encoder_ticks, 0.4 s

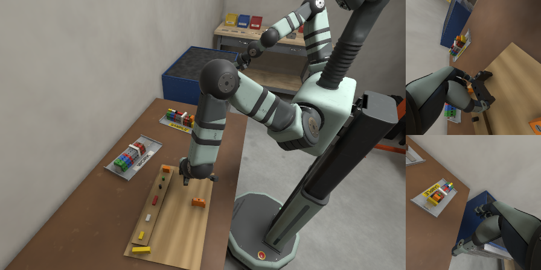R joints 150 19 54 123 55 -4 8, 460 -87 278, 0 0 -100, 100 0 0, 81, tips 13 -10 103, 18 89 104, 3 89 105, -11 90 102. L joints 135 29 -50 124 -57 -2 -101, 358 382 86, 15 14 -98, -65 76 1, 33, tips 13 -7 105, 13 -68 105, 6 -37 56, -8 -34 50. Torso joints 780. Base. Camera 72 726 718, 40 -62 -68, -82 -58 5
3753,2263,2660,3445,2675,2003,2140,81,13,-10,103,18,89,104,3,89,105,-11,90,102,3583,2374,1483,3455,1401,2024,897,33,13,-7,105,13,-68,105,6,-37,56,-8,-34,50,780,0,0,2048

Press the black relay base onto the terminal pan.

3753,2263,2660,3445,2675,2003,2140,81,13,-10,103,18,89,104,3,89,105,-11,90,102,3578,2261,1616,3391,1526,2152,1236,18,14,-25,103,15,-50,102,6,-37,54,-8,-34,48,780,0,0,2048
